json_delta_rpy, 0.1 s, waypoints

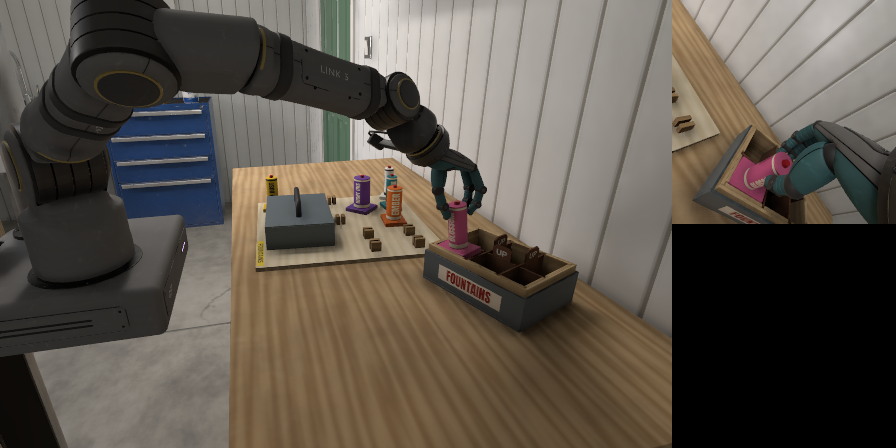R 629 -54 137, 14 -4 -99, 98 16 13, 25, tips 12 21 105, 18 59 105, 3 58 105. Base. Camera 309 -610 370, 20 90 -39, 98 -22 -1

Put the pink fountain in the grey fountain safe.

{"arm": {"position": {"x": 8.3, "y": -2.5, "z": -22.8}, "rotation": {"roll": 1.3, "pitch": 5.0, "yaw": 0.1}, "grip": 0.12, "thumb": {"thumb_x": -0.2, "thumb_y": 5.7, "thumb_z": -1.2}, "index": {"index_x": -0.5, "index_y": -4.2, "index_z": -0.7}, "middle": {"middle_x": 0.2, "middle_y": -2.3, "middle_z": -1.0}}, "base": {"forward": 0.4, "left": -0.8, "turn_left": 0.0}}
